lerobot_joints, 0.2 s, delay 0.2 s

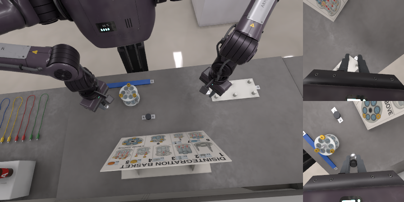R joints 114 38 -117 134 -69 5 -56, 330 -127 201, 1 0 -100, 85 -52 0, 17. L joints 115 84 -129 128 -77 -7 -105, 331 337 156, 0 0 -100, -84 -54 0, 25. Torso joints 816. Base. Camera 605 92 790, -40 -2 -92, 14 99 -9
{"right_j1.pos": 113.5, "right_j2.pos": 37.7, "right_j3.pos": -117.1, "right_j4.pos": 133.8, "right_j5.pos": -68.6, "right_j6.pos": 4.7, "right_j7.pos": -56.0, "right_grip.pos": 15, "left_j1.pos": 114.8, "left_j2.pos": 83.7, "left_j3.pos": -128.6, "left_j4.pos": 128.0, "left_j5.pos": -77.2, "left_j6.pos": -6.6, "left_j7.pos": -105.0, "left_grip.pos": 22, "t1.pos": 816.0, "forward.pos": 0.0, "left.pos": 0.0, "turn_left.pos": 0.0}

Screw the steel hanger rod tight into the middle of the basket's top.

{"right_j1.pos": 113.6, "right_j2.pos": 37.3, "right_j3.pos": -116.7, "right_j4.pos": 134.3, "right_j5.pos": -68.7, "right_j6.pos": 4.6, "right_j7.pos": -54.8, "right_grip.pos": 9, "left_j1.pos": 115.0, "left_j2.pos": 85.0, "left_j3.pos": -128.6, "left_j4.pos": 128.5, "left_j5.pos": -77.6, "left_j6.pos": -6.9, "left_j7.pos": -105.7, "left_grip.pos": 22, "t1.pos": 816.0, "forward.pos": -8.6, "left.pos": 7.3, "turn_left.pos": 0.0}
